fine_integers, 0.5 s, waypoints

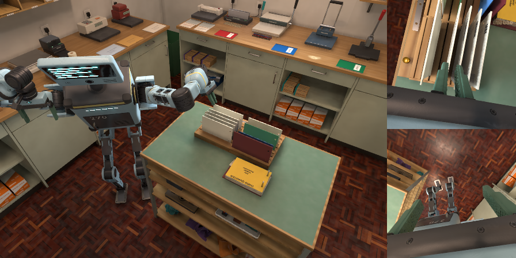R 381 -201 434, 0 0 -100, 0 -100 0, 110. L 115 644 221, 33 37 -87, 74 -67 -1, 13. Base. Camera 1314 334 1166, -72 11 -69, 15 99 0
38138,-20134,43411,-31411,-7,8,11000,11529,64387,22079,-25992,-11477,-6826,1319,0,0,0

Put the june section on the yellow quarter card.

38173,-20189,43401,-31413,-5,10,11000,11438,64593,12627,-26036,-11562,-6891,1319,5,-4,0
